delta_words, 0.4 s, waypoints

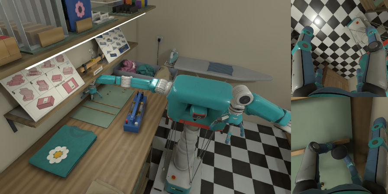R -452 918 1245, -17 98 7, -27 -12 96, 30, tips 0 -22 123, 85 0 117, 0 21 123, -85 0 117. L 423 609 586, 0 100 -1, -95 0 31, 126, tips 0 73 123, 73 0 123, 0 -73 123, -73 0 123. Base. Camera 1773, 2 58 81, 100 -4 0

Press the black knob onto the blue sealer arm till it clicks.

R right 1 up 6 near 1 tipaway 2 tipleft 5 close 15t500509496i496500502m500486494r509500504 L right 0 B500500500
